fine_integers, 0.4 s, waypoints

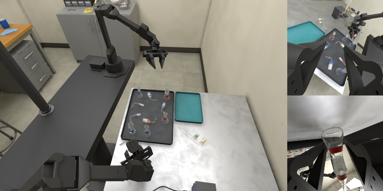R 374 -113 27, -60 61 -52, -71 -71 -2, 35. L 424 323 217, 37 -82 -43, -84 -49 21, 39. Camera 566 -437 819, -21 64 -74, 97 25 -5
37419,-11252,2715,-22676,9262,12554,3529,42404,32303,21666,19746,-9650,10731,3901

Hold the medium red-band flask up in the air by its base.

37506,-11234,7496,-22712,9324,12591,3005,42416,32301,21675,19746,-9643,10727,3903
